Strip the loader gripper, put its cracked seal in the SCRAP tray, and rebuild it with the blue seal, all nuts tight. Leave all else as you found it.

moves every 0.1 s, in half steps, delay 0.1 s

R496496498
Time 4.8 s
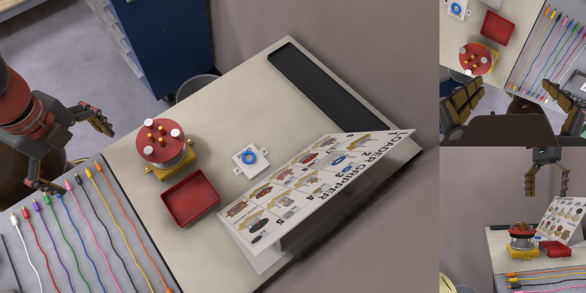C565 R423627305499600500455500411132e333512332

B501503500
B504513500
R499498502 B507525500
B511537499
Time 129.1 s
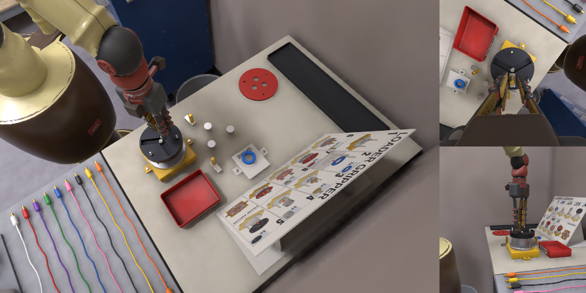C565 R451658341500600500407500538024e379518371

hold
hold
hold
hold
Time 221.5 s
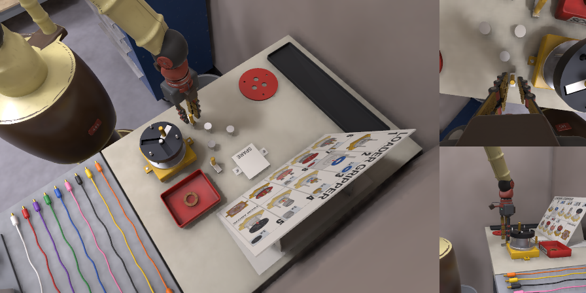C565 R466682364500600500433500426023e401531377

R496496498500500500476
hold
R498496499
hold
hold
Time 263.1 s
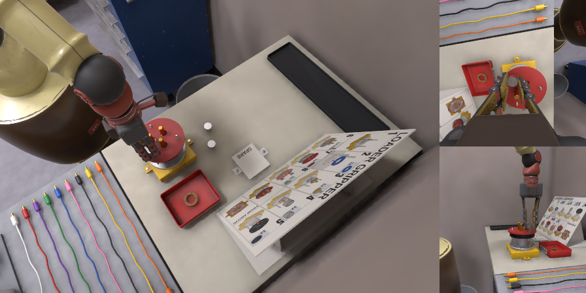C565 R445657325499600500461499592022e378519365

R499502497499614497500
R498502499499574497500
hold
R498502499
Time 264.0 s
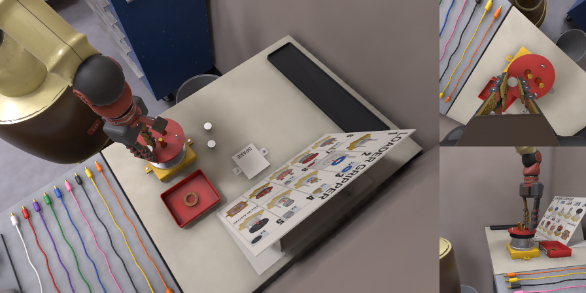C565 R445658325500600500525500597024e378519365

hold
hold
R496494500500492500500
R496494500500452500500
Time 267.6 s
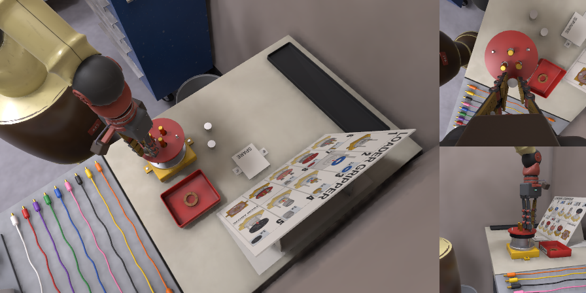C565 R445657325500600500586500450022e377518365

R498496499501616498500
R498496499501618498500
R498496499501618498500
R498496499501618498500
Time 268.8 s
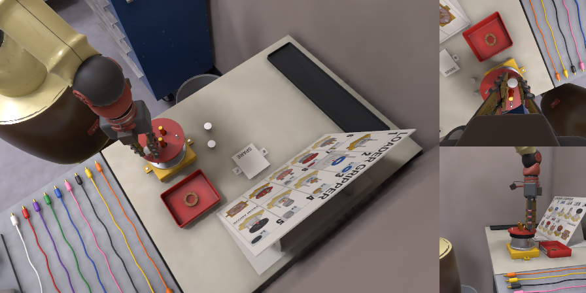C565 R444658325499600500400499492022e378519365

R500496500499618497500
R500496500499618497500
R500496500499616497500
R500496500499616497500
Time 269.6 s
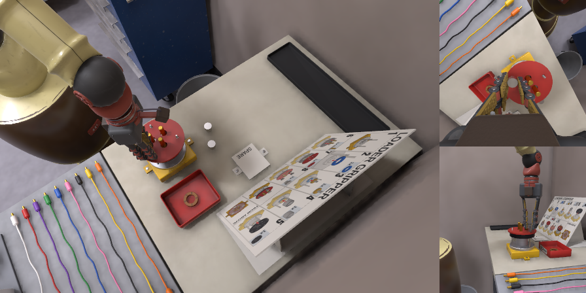C565 R444658325499600501504499600022e378519365

R501496498497528497500
hold
hold
R501496498498498499510
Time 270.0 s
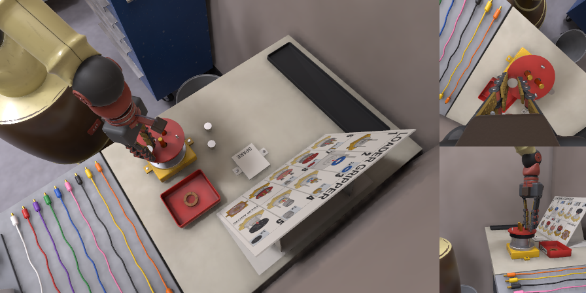C565 R444658325499600501526500597022e378519365

R501496498498498499507
hold
hold
R496498500500492500500
R493498501500452500500
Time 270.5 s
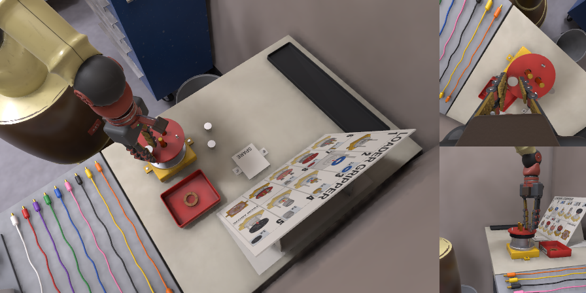C565 R445658325500600500525500597029e378519365

R493496501500410500500
R496496500500388500500
R498498499500382500500
R498498499500382500500
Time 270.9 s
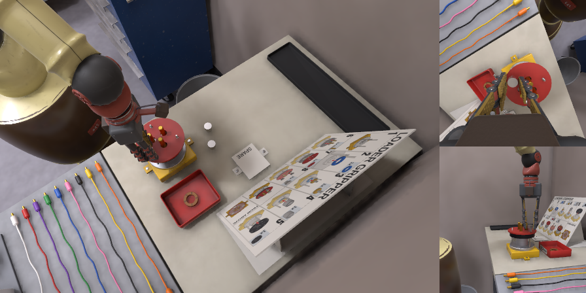C565 R445657325500600500472500596029e377518366

R498498499500382500500
R497496501500384500500
R497496501500384500500
R498496499498382499500
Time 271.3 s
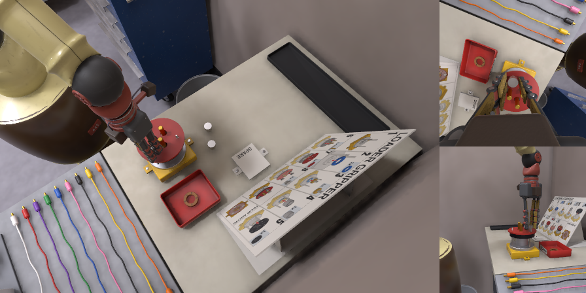C565 R445658325500600500410500543029e377518365

R496498498497382501500
R496498498499382502500
R497498501499382502500
R498496499500384500500
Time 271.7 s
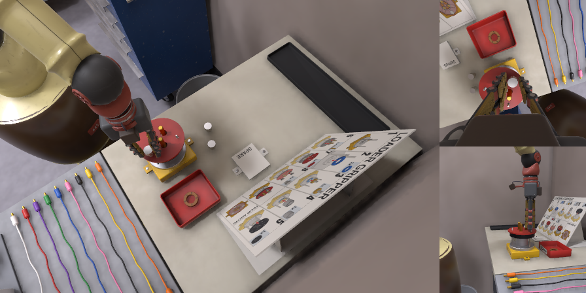C565 R445658325500600500408500460029e377518366

R497496501500384500500
R498496499500382500500
R498498499500382500500
R498498499499382502500
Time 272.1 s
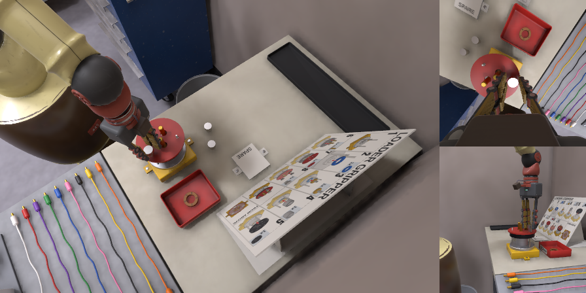C565 R445657325500600500469500405029e377518365

R496498498497384501500
R497496501498384499500
R497496501500382500500
R498496499500382500500
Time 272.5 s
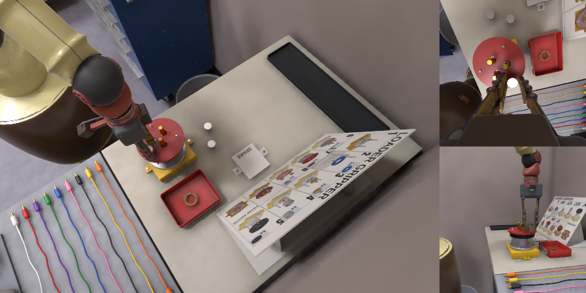C565 R445658325500600500550500414029e377518366

R496498498500390500471
R496498498500430500500
hold
R497496501500496500500
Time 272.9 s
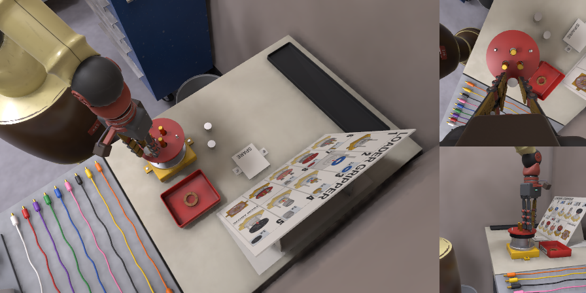C565 R445658325500600501595500468029e377518365

hold
hold
hold
hold
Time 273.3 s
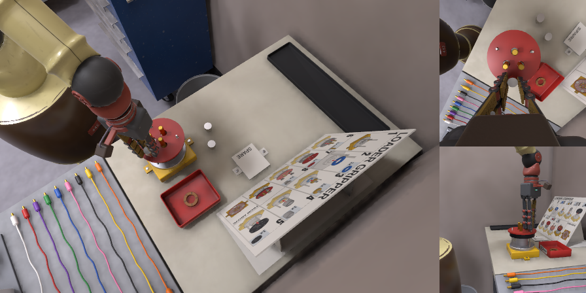C565 R445658325500600500595500470023e377518365

R497496501500508500500
R497496501500548500500
R497496501500590500500
R497496501500612500500
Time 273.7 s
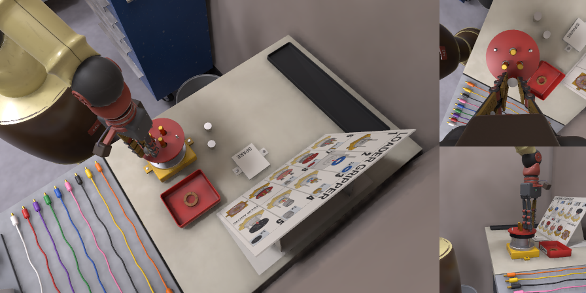C565 R445658325500600500591500458022e377518365

R497496501501616498500
R497496501501618498500
R499496502501618498500
R499496502501618498500
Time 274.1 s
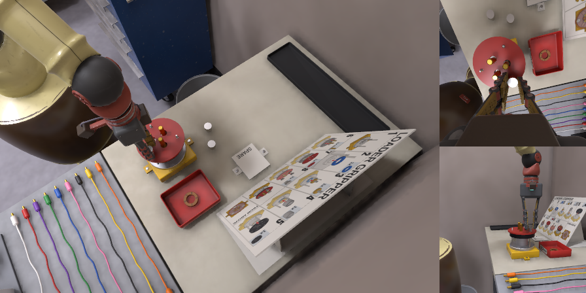C565 R444658325500600500531500405022e377518365

R500496500501618498500
R500496500501618498500
R500496500501616498500
R500496500499616497500
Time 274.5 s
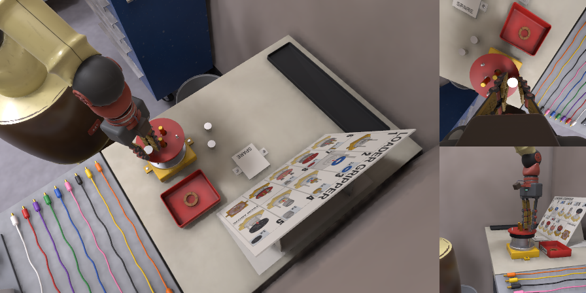C565 R444658325499600500449500414022e378518365

R500496500499618497500
R500496500499618497500
R498496499499618497500
R498496499499618497500
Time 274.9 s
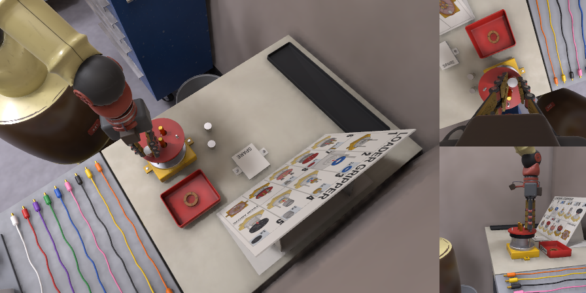C565 R444658325499600500402499481022e378519365

R498496499499618497500
R498496499499616497500
R498496499499616497500
R498496499499618497500
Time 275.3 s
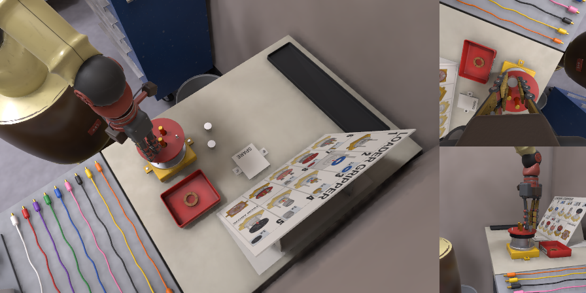C565 R445658325499600500421499561022e378519365

R498496499499618497500
R498496499499618497500
R496496498499610497500
R496496498498570499500
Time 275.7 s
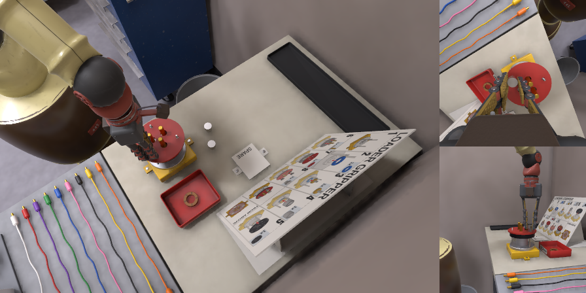C565 R445658325499600501494499600022e378519365

R496496498498528499500
hold
hold
R496496498500500500510
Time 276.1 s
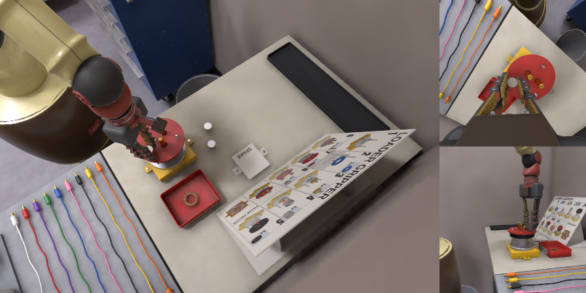C565 R445658325500600500525500597022e377518365

R496496498500500500507
hold
hold
R497498501500492500500
R497498501500452500500
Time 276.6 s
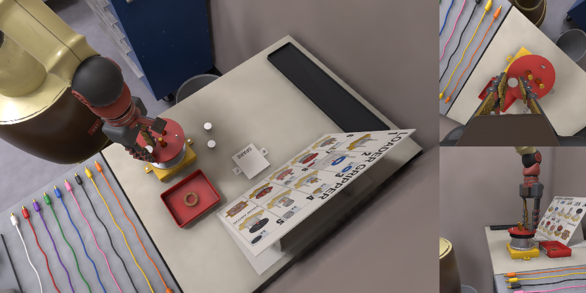C565 R444658325500600500525500597029e377518365

R498498499498408499500
R498496499497386501500
R497496501499384502500
R497498501500384500500
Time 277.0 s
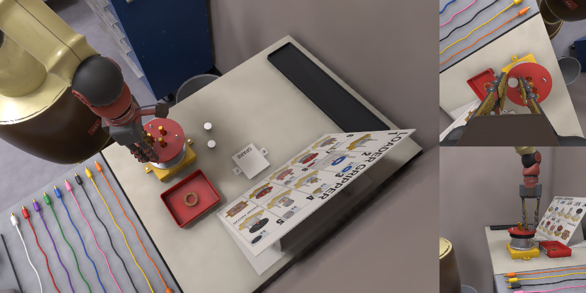C565 R445658325500600500472500596029e377518366

R498498499500382500500
R498496499500382500500
R498496499499382502500
R496498498499384502500
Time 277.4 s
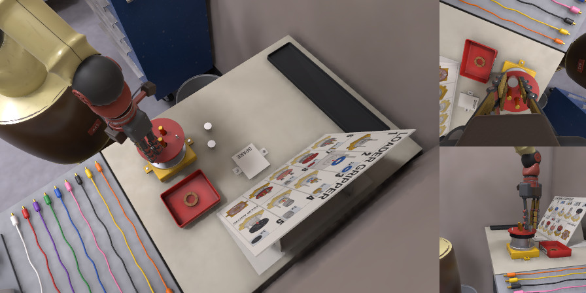C565 R445658325500600500410500543029e377518365

R497498501500384500500
R497496501500382500500
R496496498500382500500
R496498498500382500500
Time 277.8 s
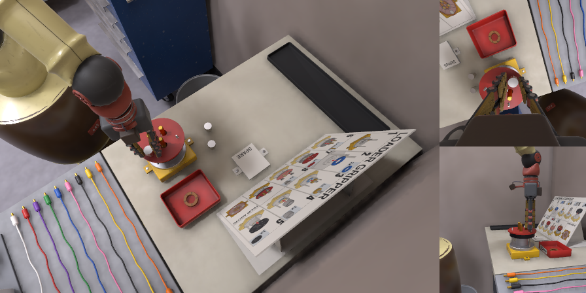C565 R445658325500600500408500461029e377518365

R498498499500384500500
R498498499497384501500
R498496499497382501500
R497496501500382500500
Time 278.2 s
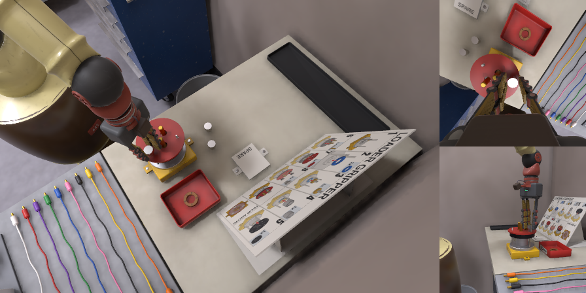C565 R445658325500600500468500405029e377518365

R497496501500382500500
R498498499500382500500
R498498499499384502500
R498498499499384502500
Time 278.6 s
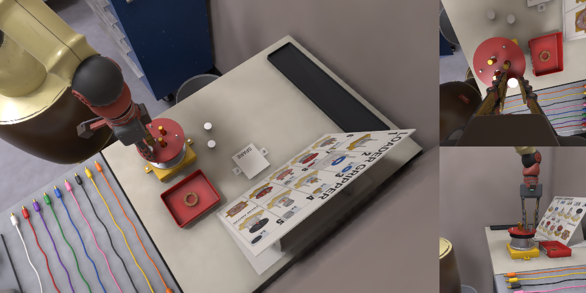C565 R445658325500600500551500414029e377518365

R497496501498390499471
R496496500500430500500
R496496500500472500500
hold
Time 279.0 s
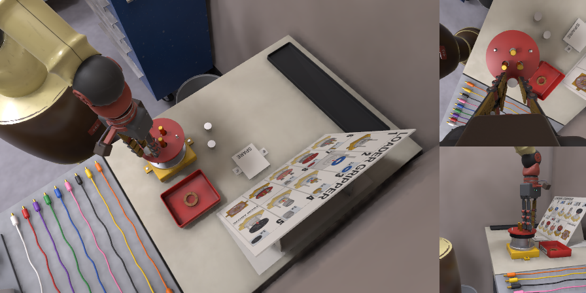C565 R445658325500600500595500468029e377518365

hold
hold
hold
hold
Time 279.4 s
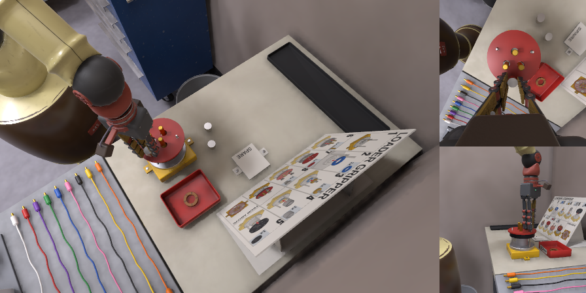C565 R445658325500600500596500470023e378518365

hold
hold
R498496499500508500500
R498496499501548498500
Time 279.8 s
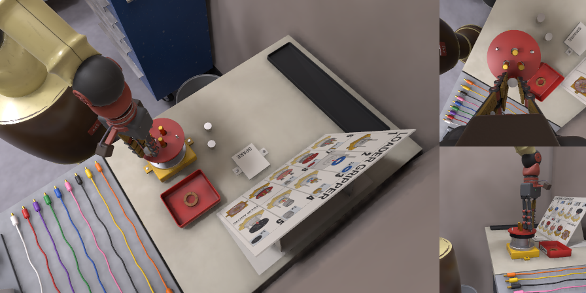C565 R445658325500600500595500470022e378518365

R498496499501590498500
R498496499501612498500
R497496501501616498500
R497496501501618498500
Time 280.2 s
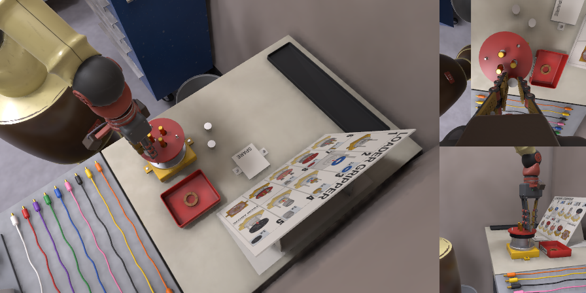C565 R445658325500600500567500426022e378518365

R497496501501618498500
R497496501501618498500
R497496501501618498500
R497496501501618498500
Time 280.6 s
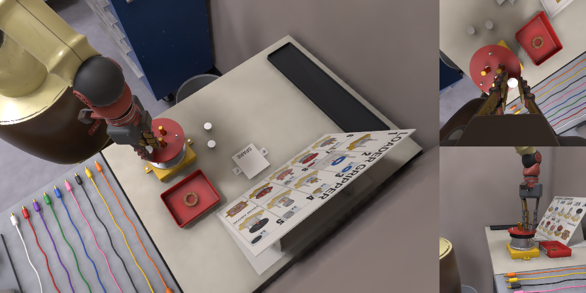C565 R445658325499600500489500401022e378518365

R498496499499618497500
R498496499499616497500
R498496499501616498500
R498496499501618498500
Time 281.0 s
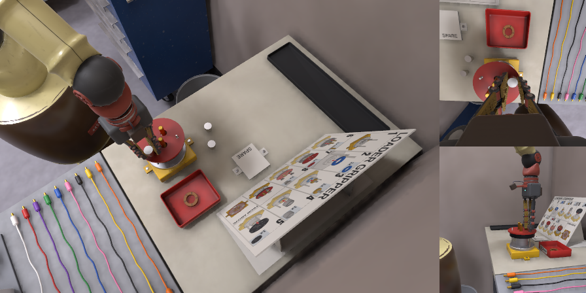C565 R444658325499600500418499443022e378518365

R498496499501618498500
R498496499499618497500
R498496499499618497500
R498496499499618497500
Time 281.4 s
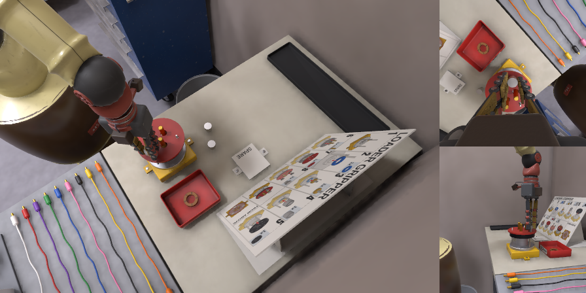C565 R444658325499600500403499523022e378519365

R498496499499616497500
R498496499499616497500
R498496499499618497500
R498496499499618497500
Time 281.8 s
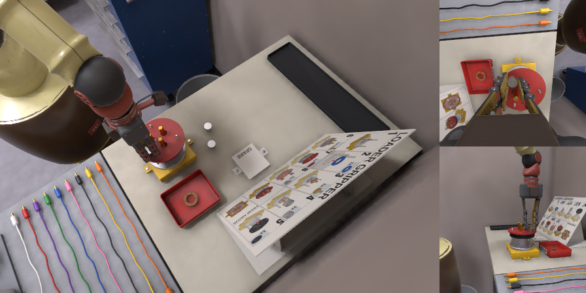C565 R445658325499600500453499588022e378519365

R498496499499610497500
R498496499499570497500
R498496499499528497500
hold
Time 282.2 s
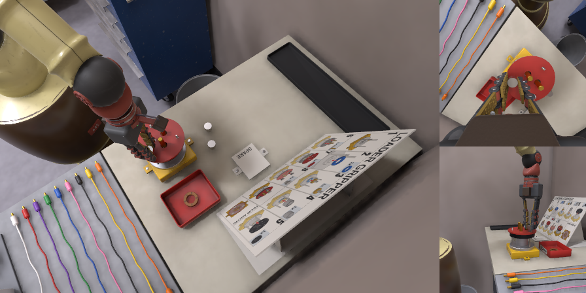C565 R445658325499600501522500597022e378519365

hold
R498496499498500499510
R498496499498500499508
hold
hold
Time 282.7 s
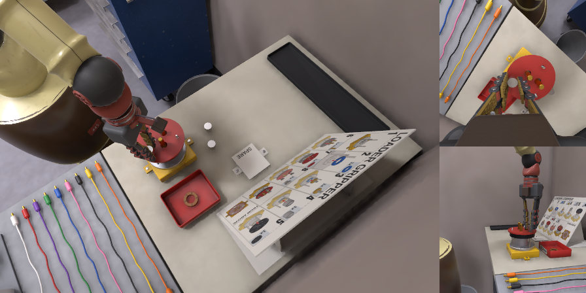C565 R445658325500600500525500597023e378519365

hold
hold
hold
hold
hold
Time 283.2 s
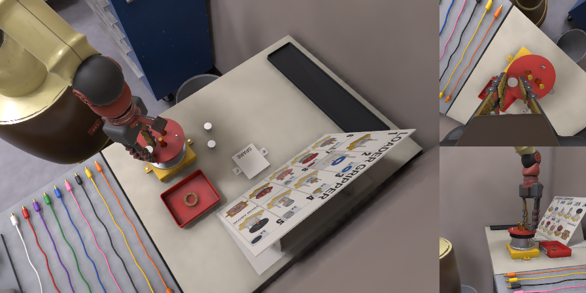C565 R445658325500600500525500597030e377518365

hold
R497498501
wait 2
R496498498
hold
R498494499
R497470501
R497444501
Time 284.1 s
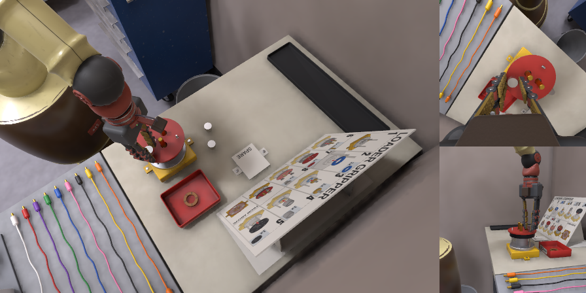C565 R445658325500600500525500597030e377518365

R500438504500490500500
R507450509502476501500
R526470525502450501500
R547486542500426500500
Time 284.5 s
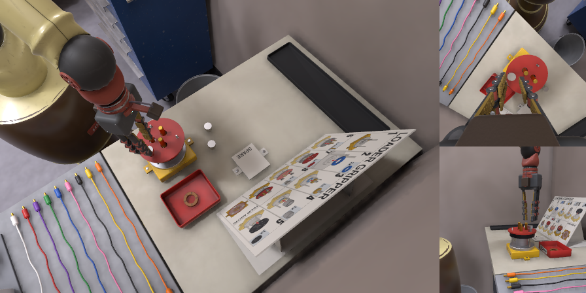C565 R445647326500600500517500599030e373515369

R561502559499406502500
R568508569499392502500
R569512571500386500500
R570514570501384498500
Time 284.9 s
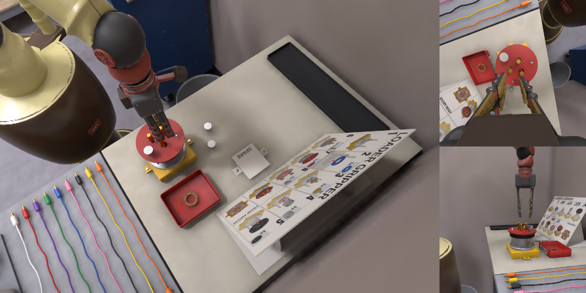C565 R458647337499600499455500589030e379517371

R567522566501386498500
R564530563501386498500
R555550554502390501500
R543566541502392501500
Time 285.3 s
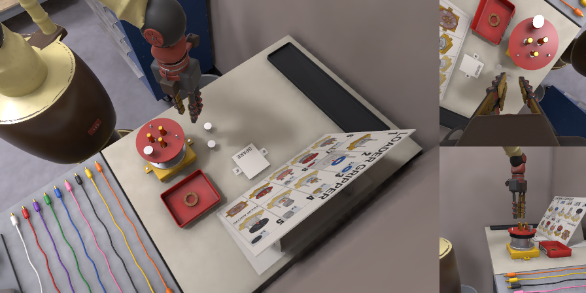C565 R472652351500600499404500527030e390521374

R526582525501392498500
R512588512502392496500
R500580504501408498500
R498560499501430498500
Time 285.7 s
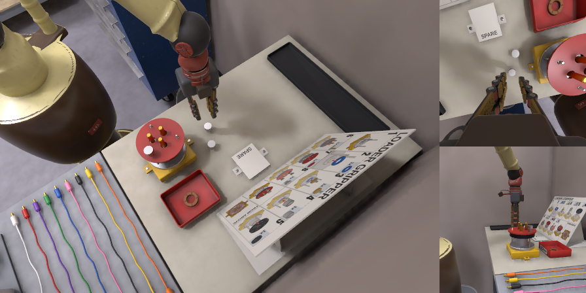C565 R479669357499600500413499451030e402530375

R498530499501460498500
R496508498
hold
hold
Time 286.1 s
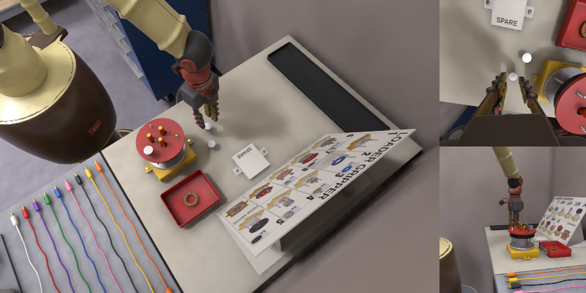C565 R480677358500600500434500425030e406534374

R496516498
R496534498
R496538498
R498526499
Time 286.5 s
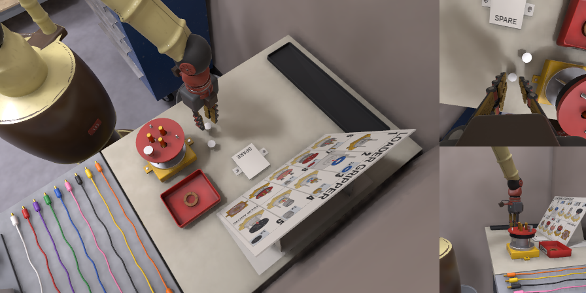C565 R479681358499600500434500425030e408536373

R496520500
R496518500
R498510499
hold
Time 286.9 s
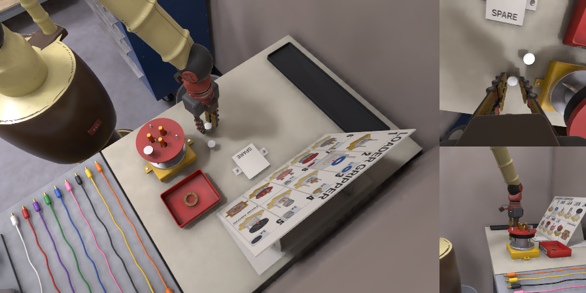C565 R479686358500600500434500425030e410539373

hold
R496494498500500500470
hold
hold
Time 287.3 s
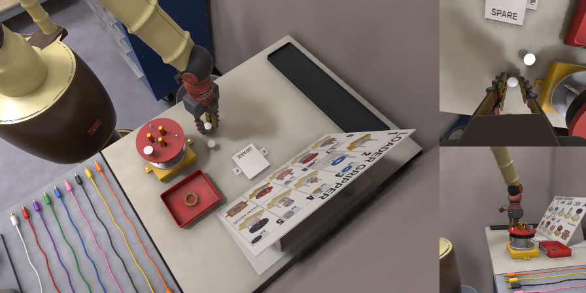C565 R479687357500600500434500425030e411539373

hold
hold
hold
hold
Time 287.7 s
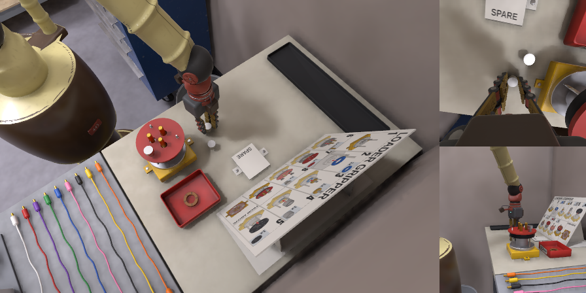C565 R479687357500600500434500425023e411539373

hold
hold
hold
hold
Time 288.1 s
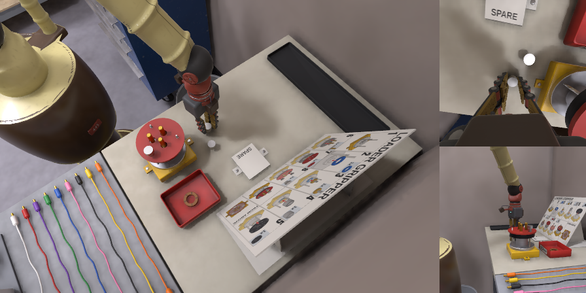C565 R479687357500600500434500425022e411539373

hold
R497476501
R496454500501494498500
R496438498499466497500
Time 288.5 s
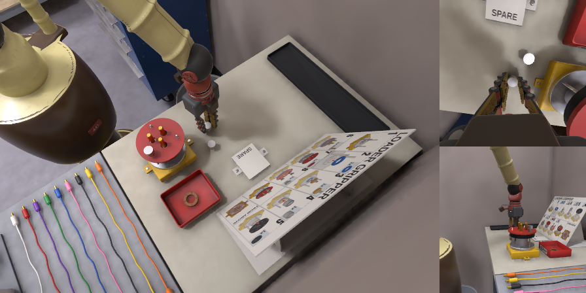C565 R479684358500600500434500425022e410538373

R491438496500434500500
R485432495499408502500
R475428491499394502500
R466428488499388502500
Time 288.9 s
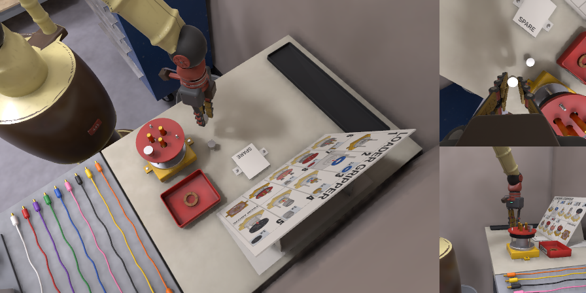C565 R477671357500600500479500402022e403531374

R456432485499388502500
R447440481499388502500
R441446481497388501500
R439450480497386501500
